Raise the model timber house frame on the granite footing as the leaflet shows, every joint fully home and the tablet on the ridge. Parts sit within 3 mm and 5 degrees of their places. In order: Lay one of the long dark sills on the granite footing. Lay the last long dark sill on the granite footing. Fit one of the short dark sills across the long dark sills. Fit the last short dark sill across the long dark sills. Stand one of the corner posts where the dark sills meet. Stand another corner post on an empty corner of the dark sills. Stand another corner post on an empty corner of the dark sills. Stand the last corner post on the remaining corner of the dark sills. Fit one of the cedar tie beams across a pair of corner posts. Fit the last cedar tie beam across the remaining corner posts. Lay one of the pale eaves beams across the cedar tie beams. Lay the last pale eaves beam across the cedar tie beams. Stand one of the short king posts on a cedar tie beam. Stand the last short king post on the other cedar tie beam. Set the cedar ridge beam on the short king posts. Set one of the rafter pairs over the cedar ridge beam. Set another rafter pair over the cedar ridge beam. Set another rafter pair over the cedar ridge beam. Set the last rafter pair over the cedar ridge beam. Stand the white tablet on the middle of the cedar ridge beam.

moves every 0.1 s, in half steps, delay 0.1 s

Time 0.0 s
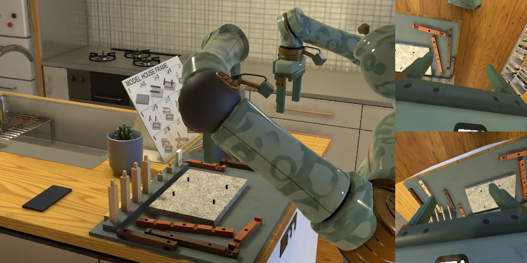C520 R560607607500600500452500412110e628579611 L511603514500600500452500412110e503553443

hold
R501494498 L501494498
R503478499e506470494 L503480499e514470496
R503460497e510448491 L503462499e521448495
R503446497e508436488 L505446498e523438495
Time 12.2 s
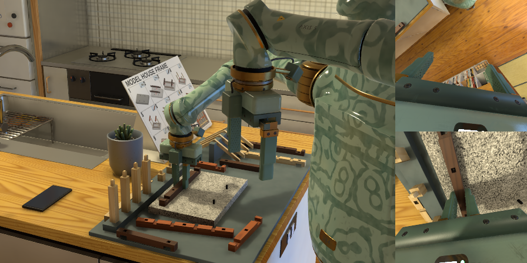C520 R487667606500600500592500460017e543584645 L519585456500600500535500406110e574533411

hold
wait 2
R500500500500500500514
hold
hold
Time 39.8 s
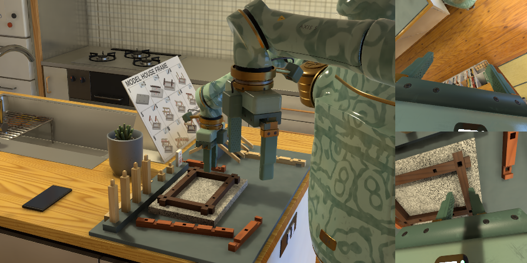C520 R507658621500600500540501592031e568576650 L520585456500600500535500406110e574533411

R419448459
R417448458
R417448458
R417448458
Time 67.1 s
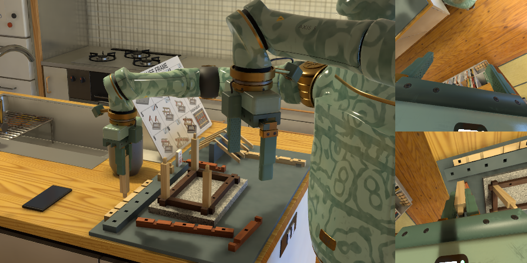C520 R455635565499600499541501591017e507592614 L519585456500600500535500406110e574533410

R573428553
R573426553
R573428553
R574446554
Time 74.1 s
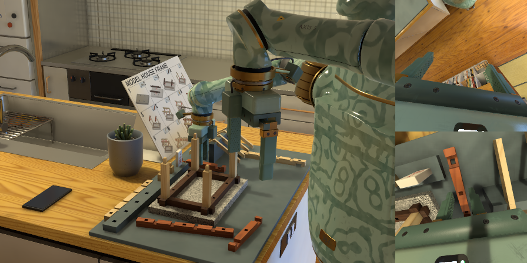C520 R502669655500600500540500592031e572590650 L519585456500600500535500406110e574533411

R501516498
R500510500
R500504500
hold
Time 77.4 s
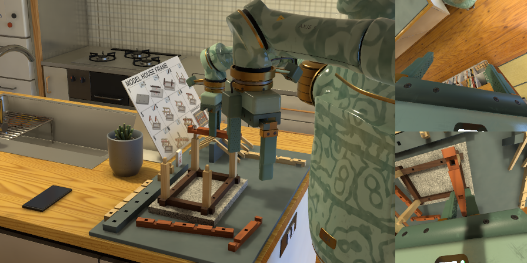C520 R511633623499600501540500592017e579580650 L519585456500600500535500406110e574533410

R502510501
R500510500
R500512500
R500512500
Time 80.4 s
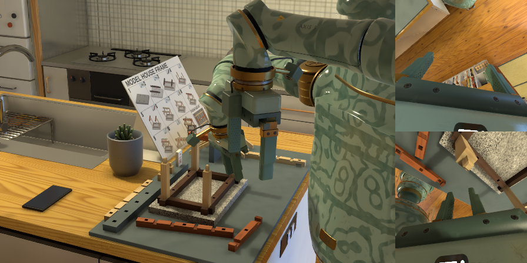C520 R524646572523596515446500584031e530584638 L519585457500600500535500406110e574533411

R519542416508452488500e394538378
R518548419510454491500
R514550424509456493500
R509550444506468496500
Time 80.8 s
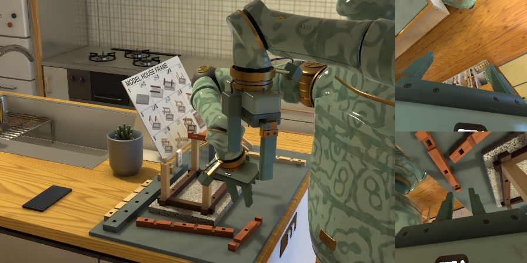C520 R528655555523592530421500561031e506592613 L519585456500600500535500406110e574533411

R506548470503482499500
R503538491
hold
hold
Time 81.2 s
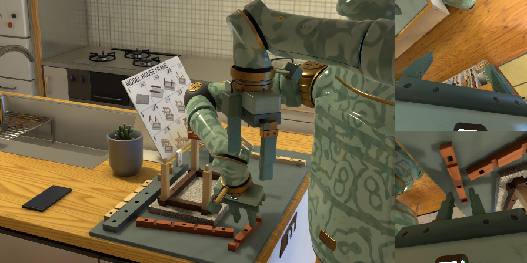C520 R529664549521591535414500551031e501600599 L519585456500600500535500406110e574533411

hold
hold
R505510498499500497500
R510520497
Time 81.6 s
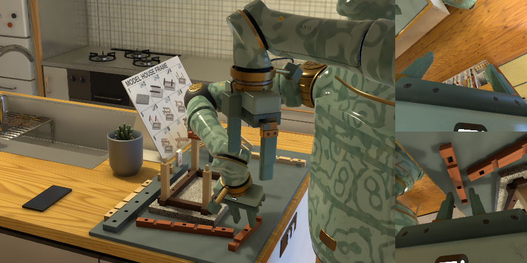C520 R529664549520592535414500551031e502600600 L519585456500600500535500406110e574533411

R507524498
R503522499
R500520500
R502520501
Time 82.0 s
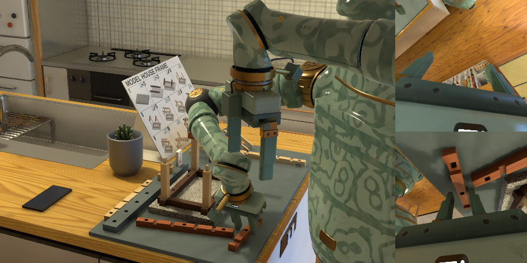C520 R530669548522591534414501551031e503604599 L519585456500600500535500406110e574533411

hold
R500504500
hold
hold
R502498501500500500468
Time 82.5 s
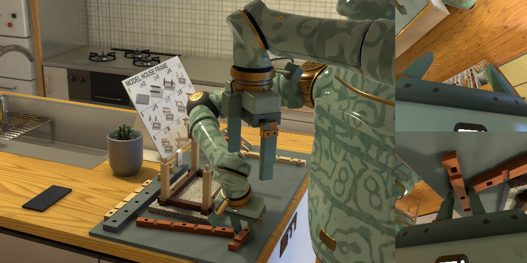C520 R530671548522591534414501551031e503606599 L519585456500600500535500406110e574533411

hold
hold
R500500500
R500496500
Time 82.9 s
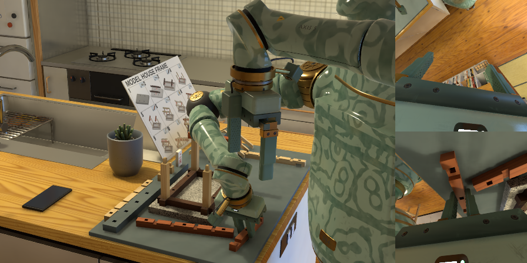C520 R531671548522591534414501551017e503606599 L519585456500600500535500406110e574533411

R499476502500502500500
R496454505500506500500
R485434514500520500500
R470422525500534500500
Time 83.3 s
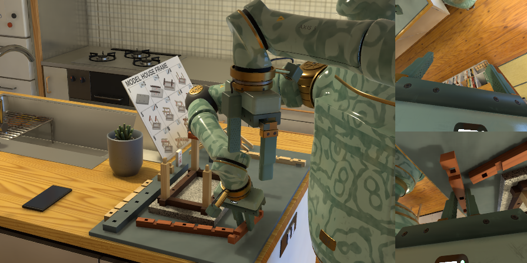C520 R530667549522592534415501553017e502602600 L519585456500600500535500406110e574533411

R459418532500546500500
R455418537501552498500
R454420539501556498500
R451418538501556498500
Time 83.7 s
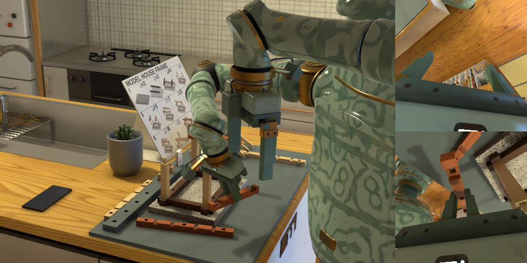C520 R521648556532592524438501578017e506589613 L519585456500600500535500406110e574533410

R451420538503556499500
R449424537503556499500
R446440540501558498500
R441456543500564500500
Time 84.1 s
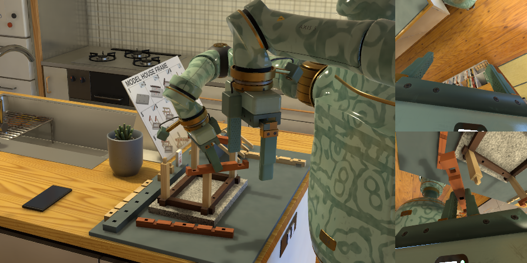C520 R510632564540591509475501597017e515579625 L519585456500600500535500406110e574533410

R438472544502566501500
R438482544502564501500
R444492540500558500500
R455502533500548500500
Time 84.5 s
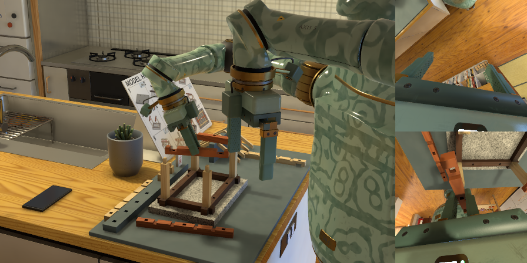C520 R498627572540591493516501599017e523578633 L519585456500600500535500406110e574533410

R472518520500530500500
R485530512502516501500
R494524504
hold
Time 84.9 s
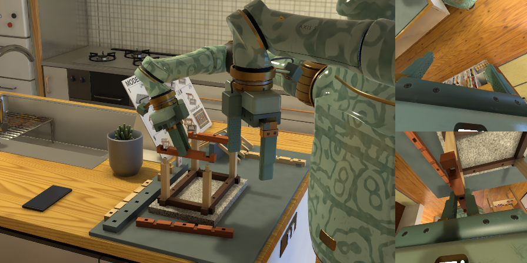C520 R491631577538591483540500592017e525579635 L519585456500600500535500406110e574533411

hold
hold
R501504498
R501510496500498500500
R501514496
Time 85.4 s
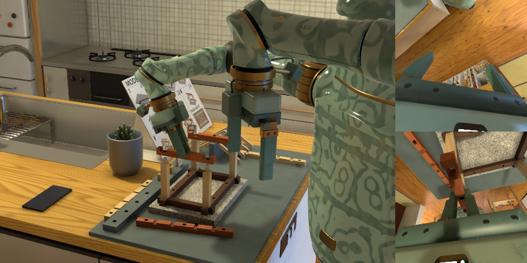C520 R491631577537591483540500592017e525579635 L519585456500600500535500406110e574533411

R501512498
R502510501
R502510501
R502512501
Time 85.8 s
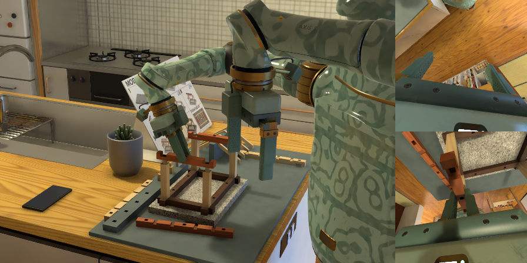C520 R491634577538591484539500592017e525580635 L519585456500600500535500406110e574533411

R500512500
R500510500
R500510500
hold
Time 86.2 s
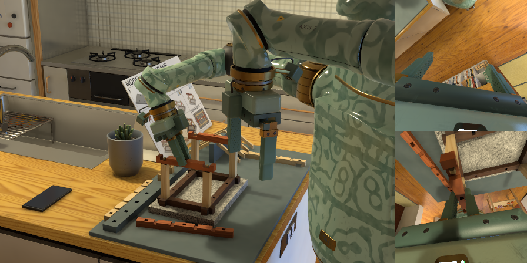C520 R491637577538591484539500592017e525581635 L519585456500600500535500406110e574533411

R502502501
hold
hold
R500502500502500501514
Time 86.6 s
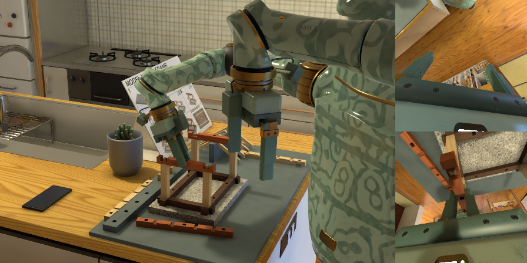C520 R491637577538591484539500592017e525581635 L519585456500600500535500406110e574533411

hold
hold
hold
R499486502500502500500
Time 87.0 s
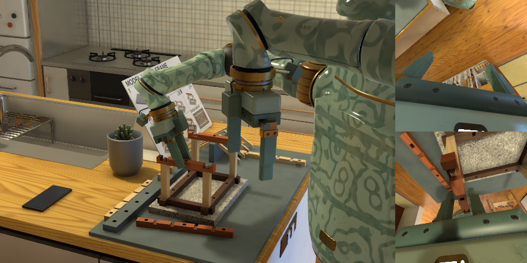C520 R491638577537591485539499592031e525581634 L519585456500600500535500406110e574533411

R495464502501506503500
R483454507505518504500
R468462512511536504500
R453478520518550502500
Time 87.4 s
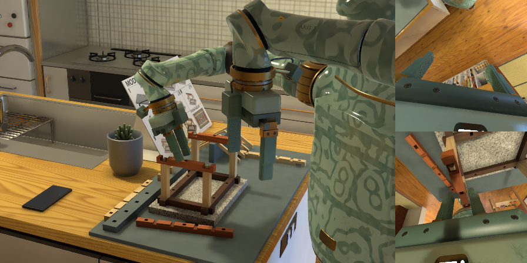C520 R489632577535592484545499589031e525580635 L519585456500600500535500406110e574533411

R443490523523560502500
R440500526525564500500
R439504528526566499500
R441510528525566496500e474488478
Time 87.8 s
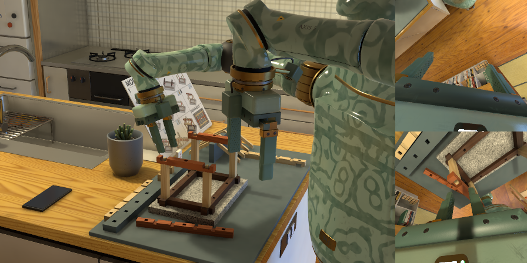C520 R478629582528595485577488563031e523578633 L519585456500600500535500406110e574533411

R442518526524566492500e468490470
R442532526523566489500e462494463
R445554525522564486500
R443570524518564485500
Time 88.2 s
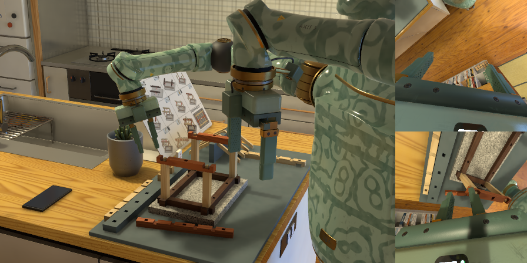C520 R466633587528595488595475517031e516576627 L519585456500600500535500406110e574533410

R443580524516564484500
R453588520514554486500
R468594512510538491500
R483590507506520496500
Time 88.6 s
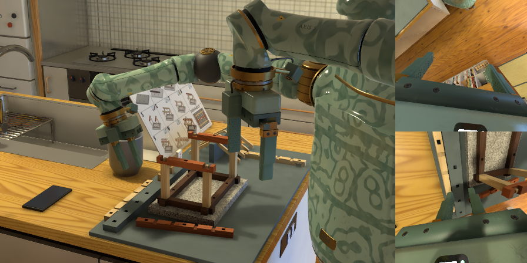C520 R455649592534593486589463472031e506582614 L519585456500600500535500406110e574533410

R493572502
R500546500e500534489
R502522501
R501506503499500502500
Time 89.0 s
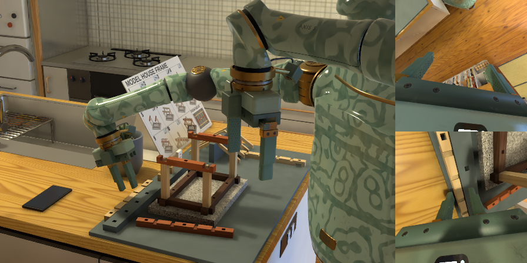C520 R453664593535592485585462463031e503592607 L519585456500600500535500406110e574533410

hold
hold
R501518496500500500494
R502534494
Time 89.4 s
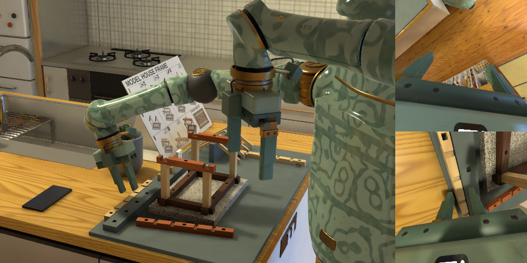C520 R453665593534593485585462463031e503592607 L519585456500600500535500406110e574533411

R501532496
R500518500
R499506502
R497502501
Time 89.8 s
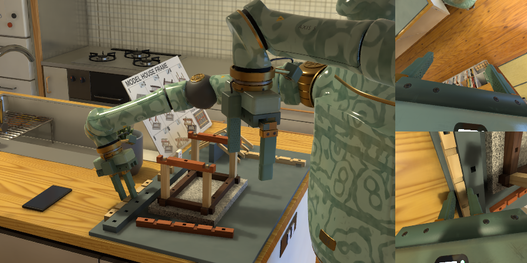C520 R453671592535592484585462463026e503596604 L519585456500600500535500406110e574533411

R495502502501500503500
R493502502
hold
hold
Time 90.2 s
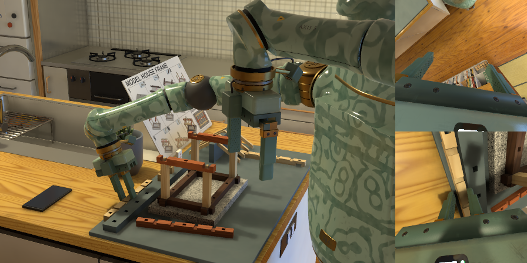C520 R452671593534593485585463463026e502596603 L519585456500600500535500406110e574533411

hold
R497500503501500504500
R492500506504500508500
R492500506507500515500
